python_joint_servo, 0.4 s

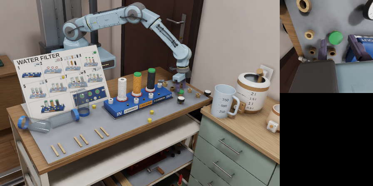R joints -35 64 -1 65 -16 47 9, 640 379 863, 19 5 -98, 27 -96 0, 51. Torso joints 567. Base. Camera 1547 -616 1584, -69 52 -51, 58 81 5
arm.servo_j([-0.608, 1.110, -0.024, 1.141, -0.280, 0.819, 0.161])
arm.gripper.move(0.051)
torso.move(0.567)
base.move(0.000, 0.000, 0.000)

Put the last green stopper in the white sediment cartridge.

arm.servo_j([-0.600, 1.136, -0.024, 1.135, -0.273, 0.795, 0.169])
arm.gripper.move(0.011)
